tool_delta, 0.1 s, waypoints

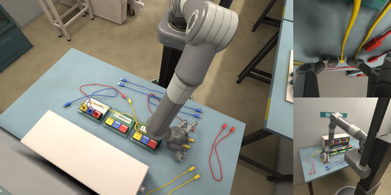R 216 831 175, 61 79 -10, 29 -10 95, 21, tips 0 -23 157, 30 127 155, 0 22 160, -30 124 157. Base. Camera 839, 1 87 49, 100 -1 0

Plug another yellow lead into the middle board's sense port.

R501500504501500500502t500497503i500495503m500500500r500500500 B500500500
